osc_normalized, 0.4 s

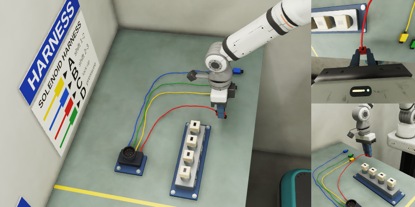R 540 10 103, -5 16 -99, -4 -99 -16, 19. Camera 504 785 1210, 18 -57 -80, -98 -16 -12

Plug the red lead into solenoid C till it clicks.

[0.156, 0.221, 0.155, 0.034, -0.451, -0.022, 1.00]
